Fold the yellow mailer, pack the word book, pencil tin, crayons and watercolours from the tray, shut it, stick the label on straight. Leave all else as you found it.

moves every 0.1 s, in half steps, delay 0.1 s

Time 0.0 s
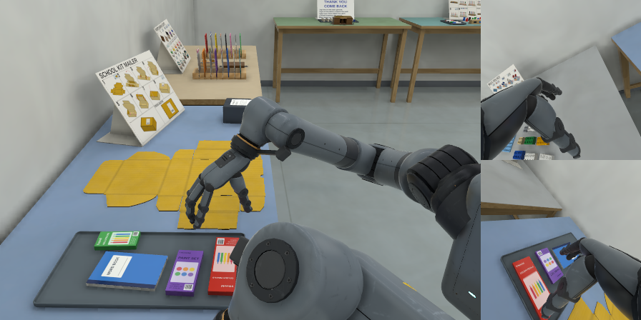C526 R493621430500600500408500460096t517487622i529606624m506607625r482607621e587613473 L487601301500600500591500541096t517513622i529394623m506393625r482393621e578568251

hold
R500496500 L500496500
R500486500e500486500 L500486500e500486500
R500472500e502470499 L500472500e500470500
R502458499e502458499 L500458500e500458500
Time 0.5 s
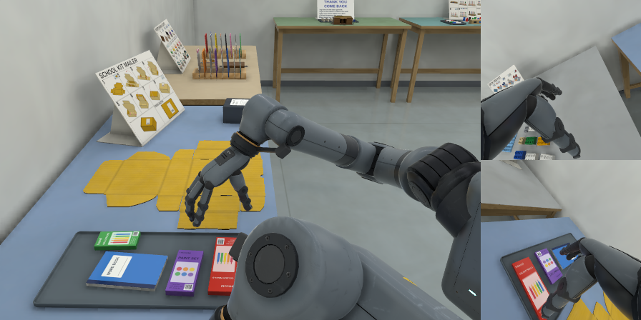C526 R492618430501600500408501460096t517487622i529606624m506607625r482607621e586612473 L487598301500600500591500541096t517513622i529394623m506393625r482393621e578567251

R502450499e498454501 L503450501e500454500
R500444500e494454502 L502444499e501452502
R500452500e496458500 L500450500e500456500
R500458500e500458500 L500458500e500458500
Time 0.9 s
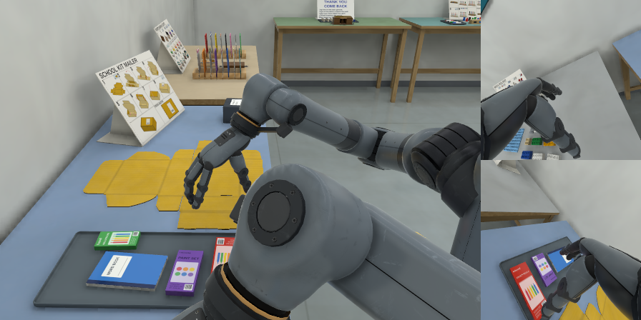C526 R493607430500600500408500460096t517487622i529606624m506607625r482607621e586602473 L487587301500600500591500541096t517513622i529394623m506393625r482393621e578557252

R500460500e503458501 L500462500e500460500
R500460500e500460500 L500462500e500460500
R500462500e500460500 L500462500e500460500
R500460500e500460500 L500460500e500460500
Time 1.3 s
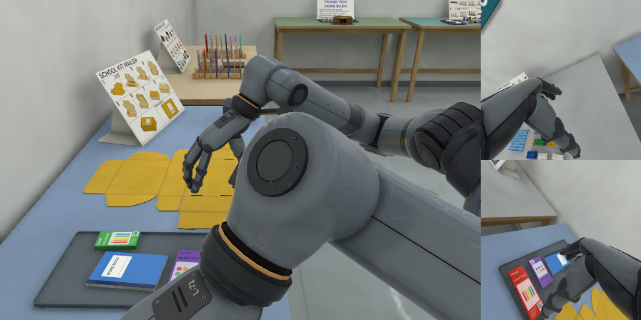C526 R493598430500600500408500460096t517487622i529606624m506607625r482607621e586593473 L487579301500600500591500541096t517513622i529394623m506393625r482393621e578548252

R500458500e500458500 L500458500e500460500
R502458499e500460500 L502458499e500460500
R502462499e502462499 L502462499e502460499
R500472500e506462498 L500470500e501464497
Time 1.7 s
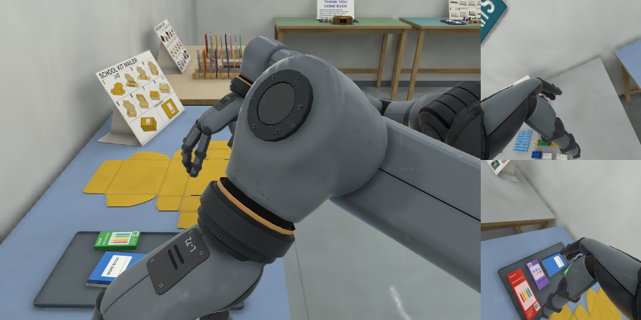C526 R493590430501600500408501460096t517487622i529606623m506607625r482607621e586584473 L487570301500600500591500541096t517513622i529394623m506393625r482393621e578539252

R500484500e506474498 L500484500e500478500
hold
hold
hold
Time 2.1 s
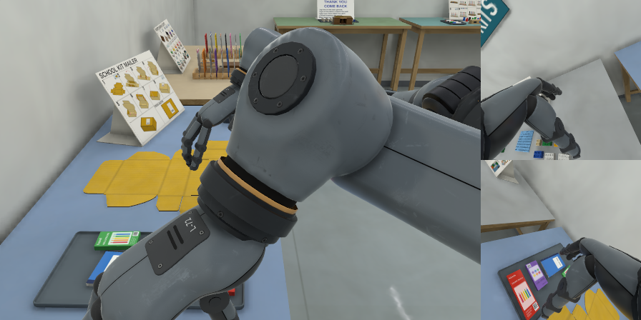C526 R493587430501600500408501460096t517487622i529606623m506607625r482607621e587579473 L487567301500600500591500541096t517513622i529394623m506393625r482393621e578534251

hold
hold
B499500502
B498500508
B496500516
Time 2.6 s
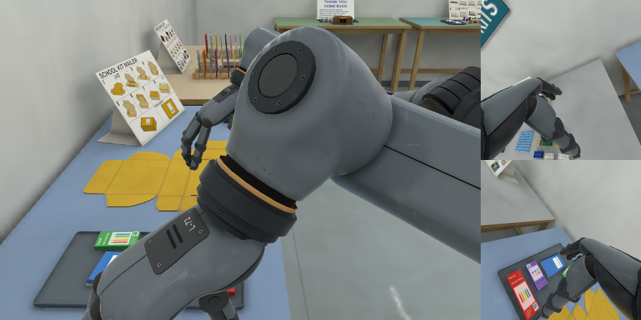C526 R493587430501600500408501460096t517487622i529606623m506607625r482607621e587579473 L487567301500600500591500541096t517513622i529394623m506393625r482393621e578534251

B494500525
R501498497 L502500496 B492500533
B491500540
B489499547
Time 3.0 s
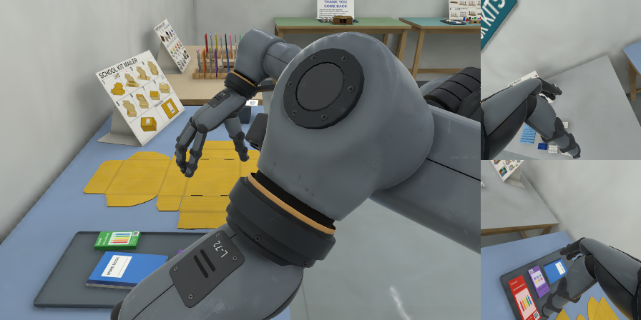C526 R490587422501600500411501454096t517487622i529606623m506607625r482607621e581579471 L494567293500600500588500547096t517513622i529394623m506393625r482393621e588534249

B487499553
R502500499 L503498501 B485499558
L504498500 B484499563
B483499568
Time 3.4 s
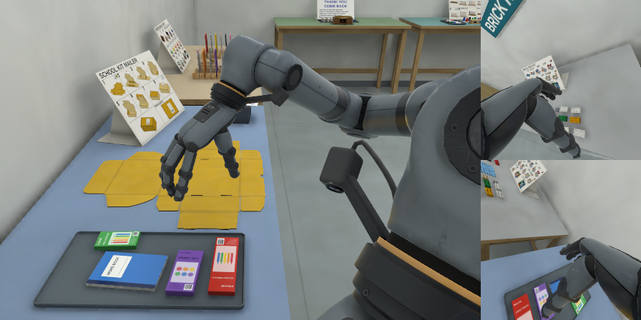C526 R487587402501600500420501440096t517487622i529606623m506607625r482607621e569579465 L511567275500600500580500560096t517513622i529394623m506393625r482393621e611534247

R502498499 B482499572
B481499576
B480498580
B480498582
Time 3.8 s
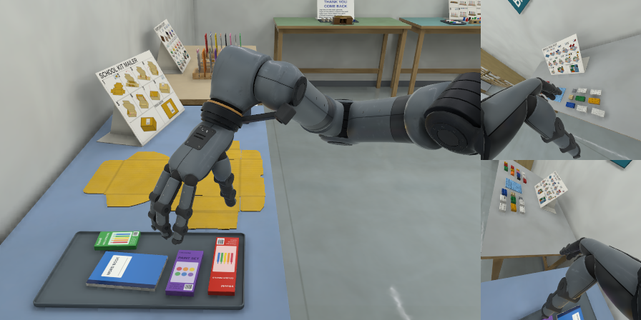C526 R489587375500600500434501425096t517487622i529606623m506607625r482607621e555579454 L539567256500600500565500576096t517513622i529394623m506393625r482393621e643534250

R502498499 B480498583
B479498583
B479498582
B479498581
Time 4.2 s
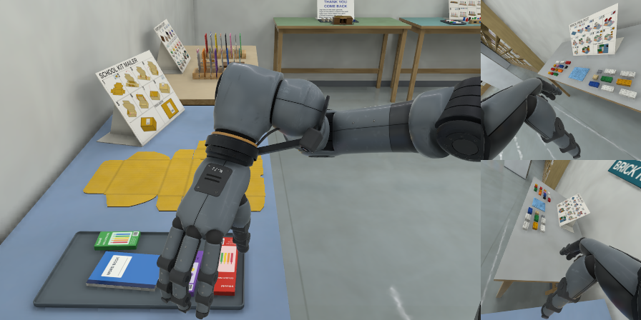C526 R498587344500600501455501411096t517487622i529606623m506607625r482607621e541579438 L576567242500600500544500590096t517513622i529394623m506393625r482393621e678534262

R499500503 L501498502 B480498579
B481498576
B482498574
B483498570
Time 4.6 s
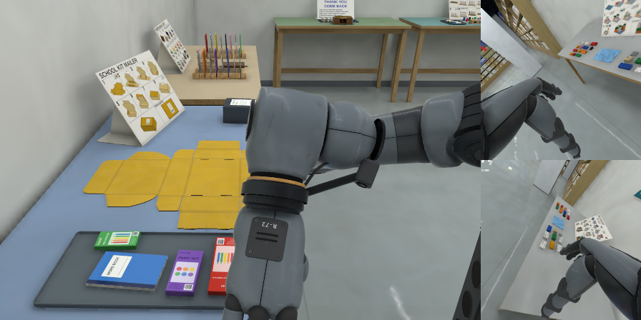C526 R513587318500600501478501402096t517487622i529606623m506607625r482607621e533579419 L614567238500600500520500598096t517513622i529394623m506393625r482393621e708534282

B484498565
L498500501 B485499560
B486499554
R498500501 B488499549
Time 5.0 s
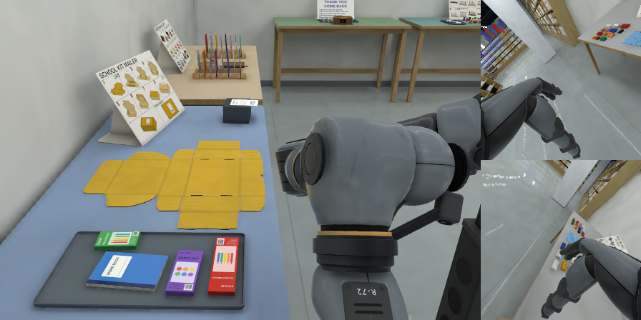C526 R531587299500600501499501400096t517487622i529606623m506607625r482607621e529579402 L646567241500600500500500600096t517513622i529394623m506393625r482393621e729534304

L497500499 B489499543
R498500501 B491499536
B493499528
B495499520
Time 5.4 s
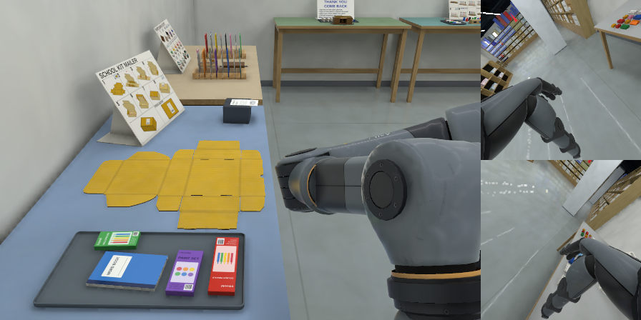C526 R544587289500600501512501401096t517487622i529606623m506607625r482607621e529579392 L666567247500600500487500599096t517513622i529394623m506393625r482393621e739534320

L497500499 B497499513
R498500501
L497500499 B497499501
B491499498
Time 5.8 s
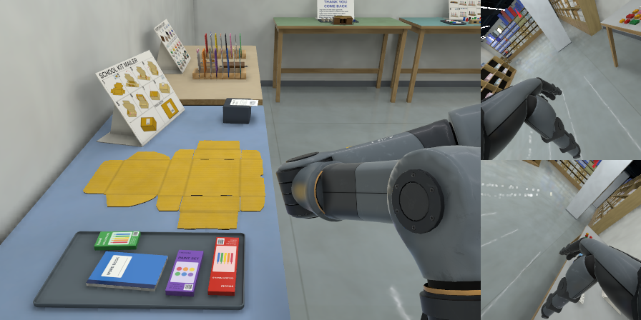C526 R548587287500600500516500401096t517487622i529606623m506607625r482607621e529579388 L671567250500600500483500599096t517513622i529394623m506393625r482393621e742534325

R499500503 B483499495
B476499490
B469500485
B462500480
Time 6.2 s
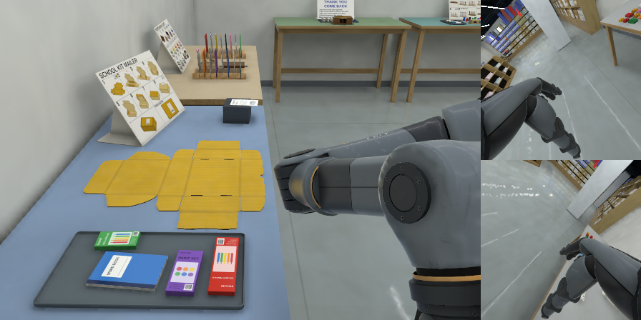C526 R547587292500600501516501401096t517487622i529606623m506607625r482607621e528579395 L671567255500600500483500598096t517513622i529394623m506393625r482393621e741534332

B456501479
R498498504 L497498502 B451501478
B446502477
B441502477
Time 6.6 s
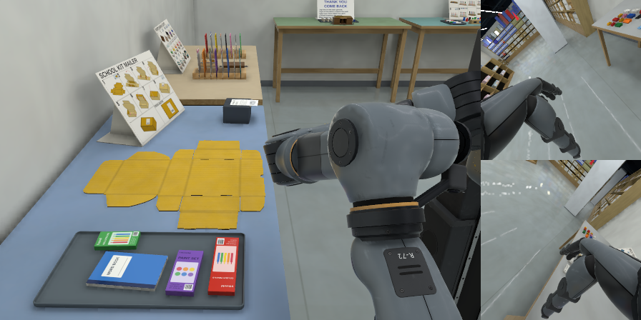C526 R540587315500600501512501401096t517487622i529606623m506607625r482607621e525579418 L661567273500600500487500599096t517513622i529394623m506393625r482393621e735534346

B437502477
B433502478
B431503477
B429503477
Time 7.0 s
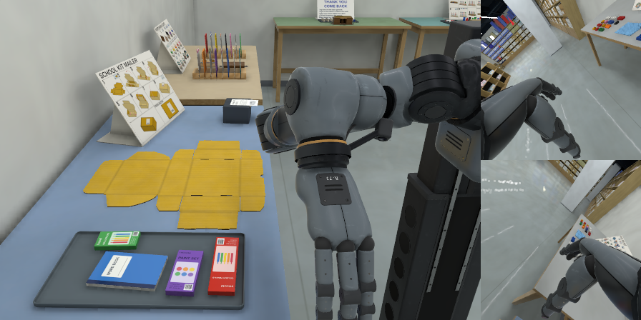C526 R531587349500600501506501400096t517487622i529606623m506607625r482607621e523579452 L650567299500600500493500600096t517513622i529394623m506393625r482393621e728534368

B428503478
B428503480
B429503480
B429502482
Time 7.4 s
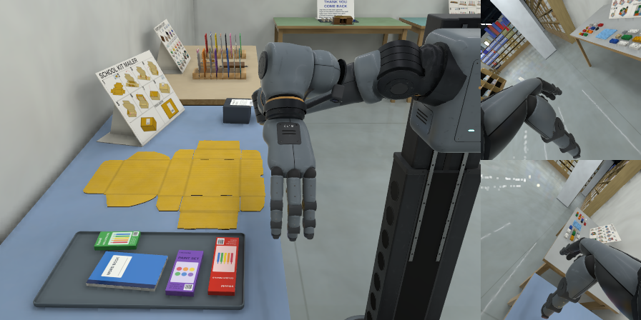C526 R523587389500600500499500400096t517487622i529606623m506607625r482607621e522579492 L638567331500600500500500600096t517513622i529394623m506393625r482393621e721534393

R502500499 L503500501 B431502484
B433502483
B436502482
B440502484
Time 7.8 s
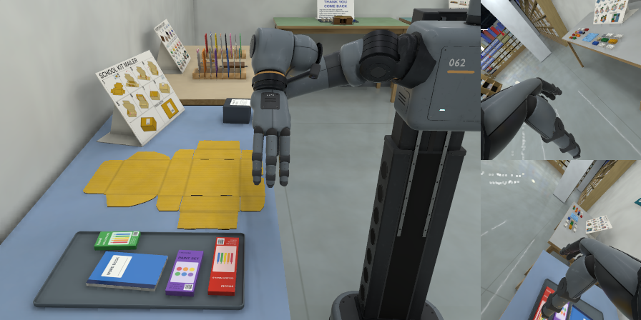C526 R518587426500600500493500400096t517487622i529606623m506607625r482607621e524579529 L630567362500600500506500600096t517513622i529394623m506393625r482393621e716534419

B444502486
L501502494 B449501488
B455501490
B461501490
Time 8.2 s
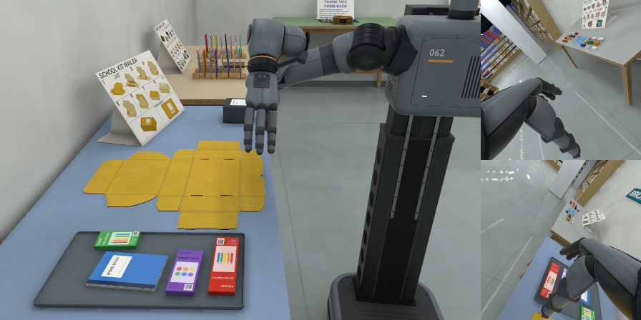C526 R516587458500600500488500401096t517487622i529606623m506607625r482607621e527579560 L625567388500600500511500599096t517513622i529394623m506393625r482393621e714534440

B467501491
B473501494
B480501496
B487501498
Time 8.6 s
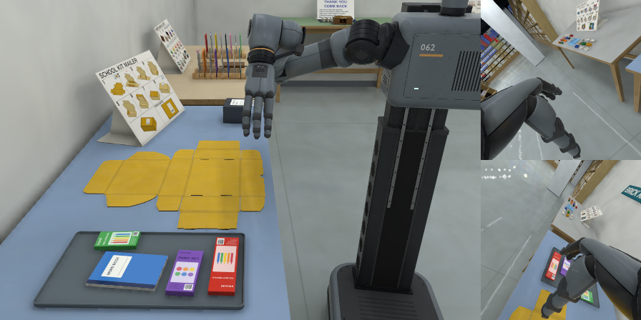C526 R516587476500600500485500401096t517487622i529606623m506607625r482607621e530579578 L622567403500600500514500599096t517513622i529394623m506393625r482393621e713534453

B494501499
B499501497
B501501490
B501501481
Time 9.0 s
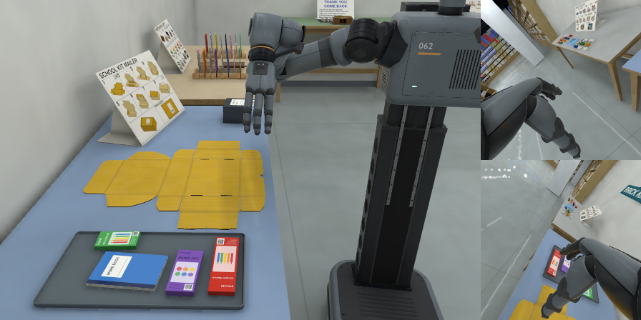C526 R517587480500600500485500401096t517487622i529606623m506607625r482607621e530579582 L623567406500600500514500599096t517513622i529394623m506393625r482393621e713534456

B501501472
L496498505 B501501466
R498500504 B502501460
R498500501 L498500501 B502500454
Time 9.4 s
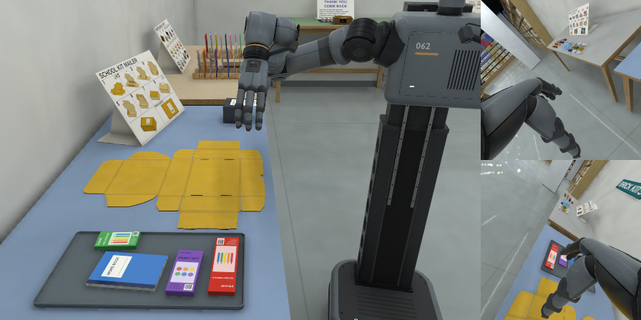C526 R512587488500600501478501402096t517487622i529606623m506607625r482607621e532579590 L612567408500600500521500598096t517513622i529394623m506393625r482393621e706534452

B502500448
B502500442
B503500437
R500500504 B503500433
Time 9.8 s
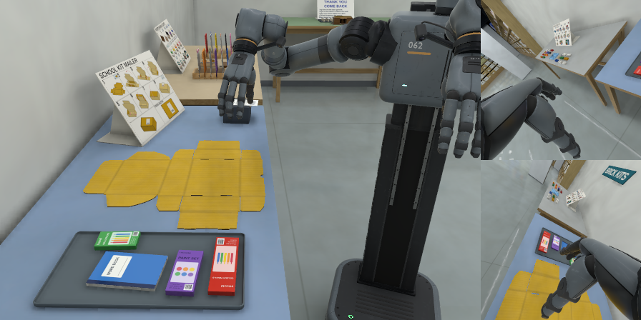C526 R503587509500600501464501407096t517487622i529606623m506607625r482607621e539579606 L590567414500600500535500594096t517513622i529394623m506393625r482393621e689534443

L498500501 B503500429
B504500424
B504500421
B504501417
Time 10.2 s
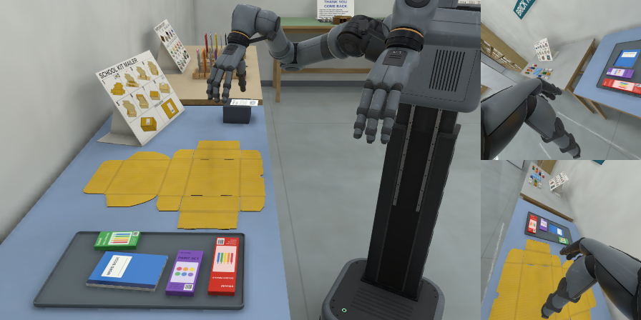C526 R496587539500600500445501417096t517487622i529606623m506607625r482607621e551580626 L561567428500600500554500584096t517513622i529394623m506393625r482393621e664534436

B504501415
L499498503 B504501415
R501498502 B504501414
B504501414
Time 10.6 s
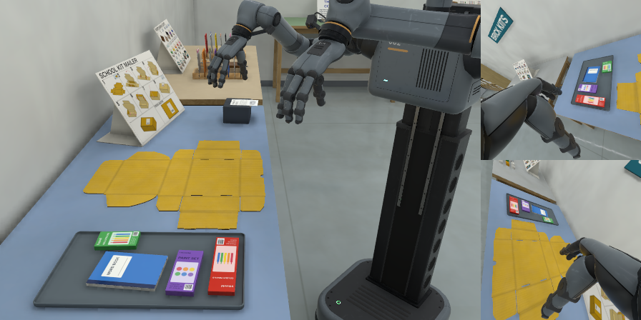C526 R496587576501600500426501433096t517487622i529606623m506607625r482607621e571580646 L531567452500600500573500568096t517513622i529394623m506393625r482393621e633534434

B504501415
R500500500 B504501416
B504501418
B504501421
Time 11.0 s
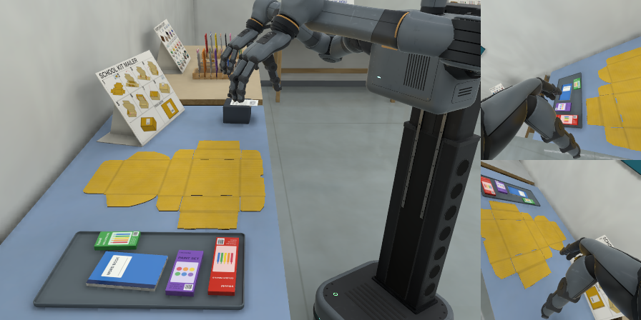C526 R505587612501600500412501453096t517487622i529606623m506607625r482607621e596580661 L509567483500600500588500548096t517513622i529394623m506393625r482393621e603534440

L502500499 B504501425
B504501429
B504501433
R501500497 B503501438
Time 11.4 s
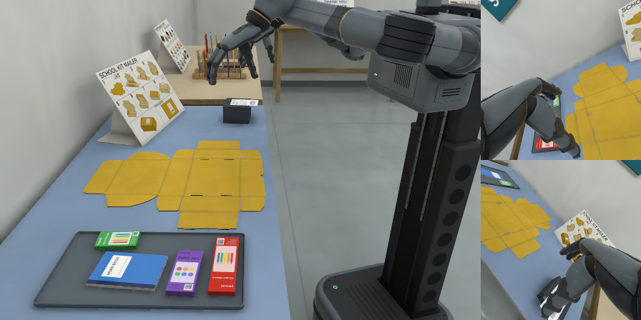C526 R521587641501600500403500474096t517487622i529606623m506607625r482607621e620580669 L496567515500600500596500527096t517513622i529394623m506393625r482393621e578534451

B503501445
L502498499 B503501452
B503501457
L500500496 B502501464
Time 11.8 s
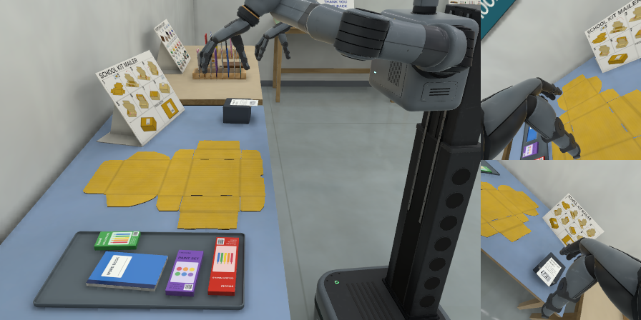C526 R537587660500600500400500491096t517487622i529606623m506607625r482607621e639580671 L491567540500600500599500510096t517513622i529394623m506393625r482393621e561534464

R499498498 B502501472
R499498498 L501500497 B502501480
B502501487
R498500497 L500500496 B501501494
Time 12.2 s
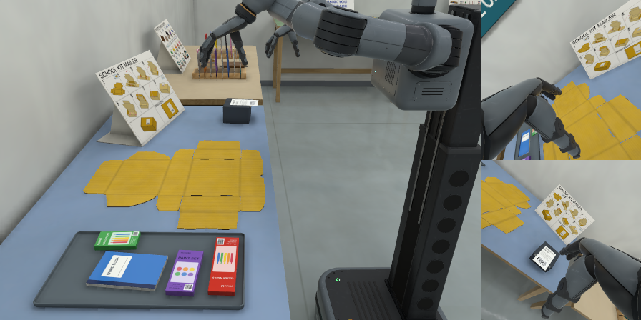C526 R546587669500600500400500500096t517487622i529606623m506607625r482607621e649579671 L490567553500600500600500501096t517513622i529394623m506393625r482393621e553534471

hold
hold
hold
hold
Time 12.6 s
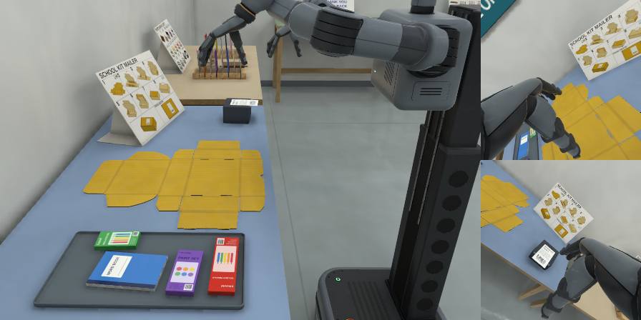C526 R547587670501600500400501501096t517487622i529606623m506607625r482607621e651579671 L489567555500600500600500500096t517513622i529394623m506393625r482393621e552534472

hold
Lt514492501i501494497m500488497r499488495 B500500500
Lt513489503i501495498
Lt509473504i501495498m500488496r499488495
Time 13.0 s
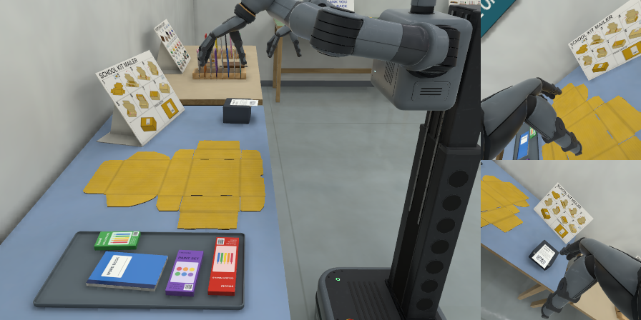C526 R547587670501600500400501501096t517487622i529606623m506607625r482607621e650579671 L489567554500600500600500500096t525508623i529393623m506386623r481386619e552534472

Lt501473502i501495498m500488495r499489494
Lt500469499i501495498m500488495r499489493
Lt501470495i501495497m500488494r499489493
Lt502471492i501495497m500489493r499490492
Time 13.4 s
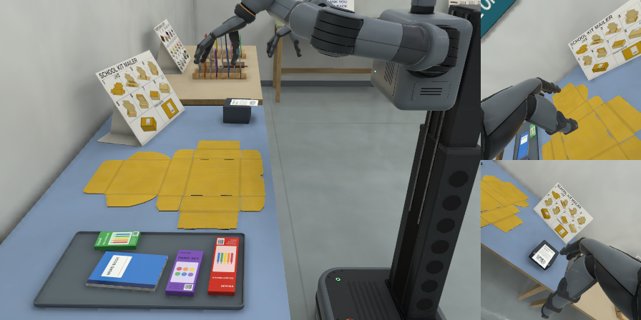C526 R547587670501600500400501501096t517487622i529606623m506607625r482607621e650579671 L489567554500600500600500500080t529475625i530387620m506371617r480372611e552534472

Lt502472488m500490493r499490492
Lt502474485i501495497m500493495r499490491
Lt501477483m500495497
Lt501479482r500496495
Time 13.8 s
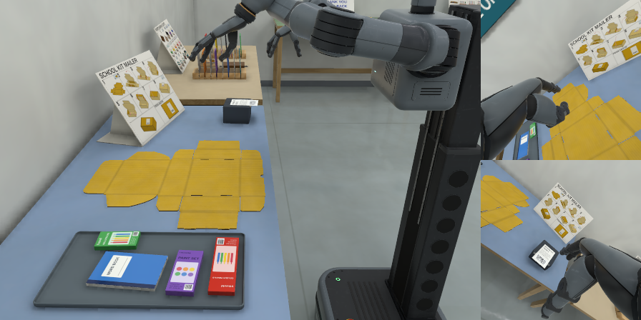C526 R547587670501600500400501501096t517487622i529606623m506607625r482607621e650579671 L489567555500600500600500500051t532440611i530386620m506359610r478359600e552534472

Lt501482480i501495497m500497499
Rt512505501i501507497m500509498r499509497 Lm500497498
Rt514509502i501505498m500512497r499512495 Lm500497498
Rt515523503i501505498m500512496r499512495 Li501495497m500497498
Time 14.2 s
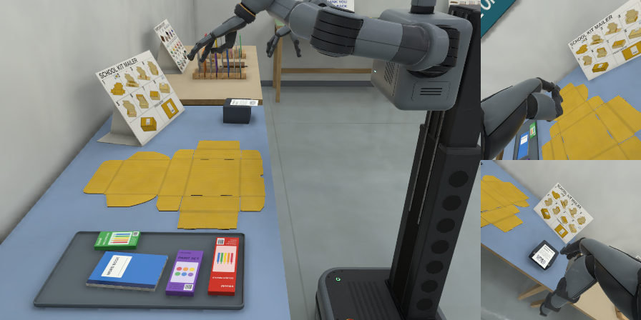C526 R547587670501600500400501501096t524490623i529609622m506612624r482612620e650579671 L489567555500600500600500500033t533419590i530385619m506355608r478356597e552534472

Rt514526501i501505497m500512495r499511494 Lt500499498
Rt513529498i501505497m500512494r499511493 Li501495497m500498498
Rt511530494i501505497m500512494r499511493 Lt500499499m500497498
Rt509529491m500511494r499510492 Lt500499500i501495497
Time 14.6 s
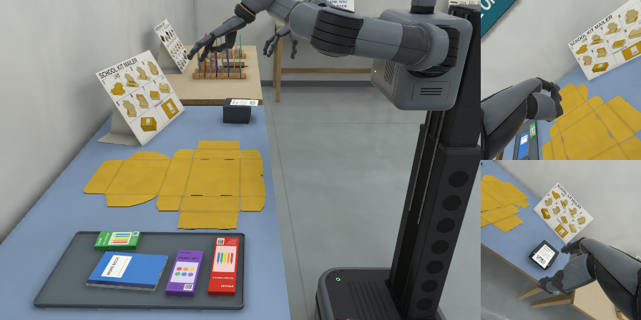C526 R547587670501600500400501501082t542521624i530612621m506628617r480627611e650579671 L489567555500600500600500500035t533419589i530383618m506352605r478356597e552534472

Rt506528488m500509495r499510492 Lt500500502m500498499
Rt504526485i501505497m500507495r499510491 Lt500500503i501495497m500497498
Rt501524483m500506496 Li501495497
Rt498522482r499505495 Lt500500502i501495497
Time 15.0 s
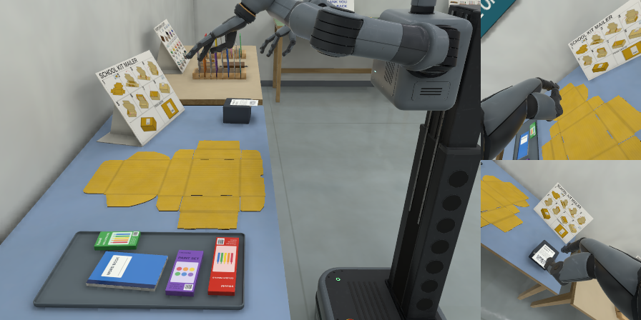C526 R547587670501600500400501501053t550556609i530613620m506639611r479640601e650579671 L489567554500600500600500500039t533419591i531378616m506347602r478356597e552534472

Rt496519481i501505497m500503498r500503497 Li501496497m500499498
Rt495515485m500503499 Li501496497m500498497
R496502493 L500506493i501496497m500497496
R476518463500496496500i501505497m500503499 L500532460498504494500
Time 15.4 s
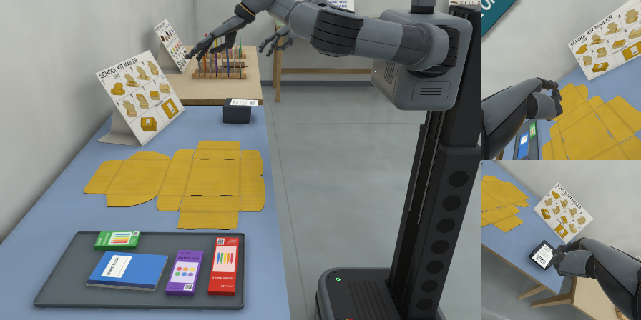C526 R547587670501600500400501501034t546579587i530614620m506644608r478644597e650579671 L489567554500600500600500500041t533419593i531375613m506348603r478356597e552534472

R455532429502492492500m500504497 L500562422498510489500i501496497m500496495
R441538412504490491500m500504497 L499578401499512487500i501496497
R438540407504490491500i501505497m500504496 L499582398500512486500i501496496m500499498
R439542408501490490500m500503497 L499580401499512487500i500496496e542522435
